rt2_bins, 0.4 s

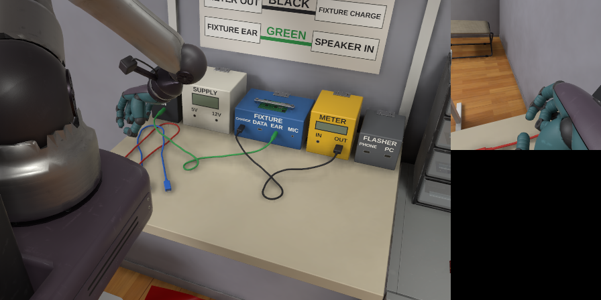R 482 137 72, -33 30 -89, 67 74 0, 9, tips 18 30 106, 18 65 108, 6 44 74, -10 41 66, -21 40 59. Base. Camera -256 -306 579, 80 23 -55, 28 -96 1

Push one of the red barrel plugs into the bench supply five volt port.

0 107 131 113 127 124 213 229 128 127 128 128 128 128 128 128 128 128 128 128 128 128 128 128 128 128
